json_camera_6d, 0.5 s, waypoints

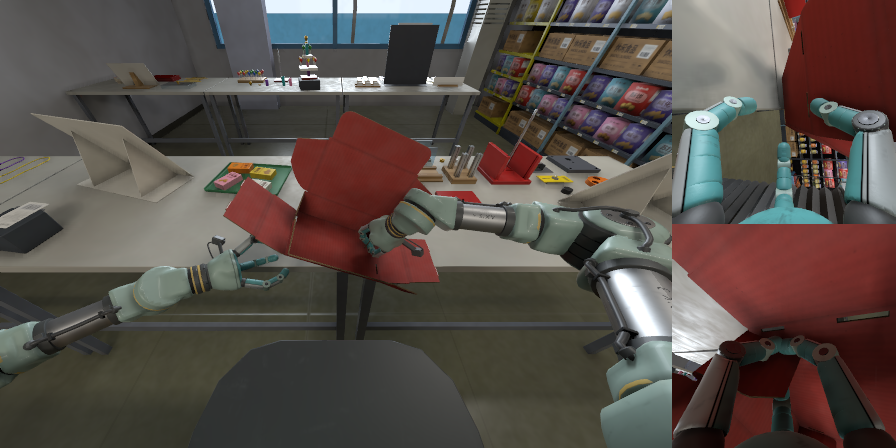R 97 60 652, -28 36 89, -84 36 -41, 0, tips 0 -9 144, 2 -1 142, -10 1 143. L -147 83 556, 84 -20 50, 0 -93 -38, 70, tips 0 42 146, 38 -22 147, -38 -22 147. Base. Head 0 42. Camera 507, 0 -74 -68
{"right": {"position": [0.097, 0.060, 0.652], "rotation": [0.463, 0.864, -0.198, -0.840, 0.357, -0.409], "gripper": 0.000, "thumb": [0.000, -0.009, 0.144], "index": [0.002, -0.001, 0.142], "middle": [-0.010, 0.001, 0.143]}, "left": {"position": [-0.147, 0.083, 0.556], "rotation": [-0.536, -0.319, 0.782, 0.002, -0.926, -0.376], "gripper": 0.070, "thumb": [0.000, 0.042, 0.146], "index": [0.038, -0.022, 0.147], "middle": [-0.038, -0.022, 0.147]}, "base": [0.000, 0.000, 0.000], "head": [0.000, 0.742]}

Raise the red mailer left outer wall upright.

{"right": {"position": [0.097, 0.078, 0.666], "rotation": [0.470, 0.852, -0.231, -0.841, 0.353, -0.410], "gripper": 0.033, "thumb": [0.000, 0.016, 0.126], "index": [-0.027, -0.016, 0.113], "middle": [0.023, -0.013, 0.115]}, "left": {"position": [-0.133, 0.074, 0.556], "rotation": [-0.402, -0.472, 0.785, 0.290, -0.878, -0.380], "gripper": 0.077, "thumb": [0.000, 0.052, 0.147], "index": [0.038, -0.022, 0.147], "middle": [-0.038, -0.022, 0.147]}, "base": [0.000, 0.000, 0.000], "head": [0.000, 0.742]}
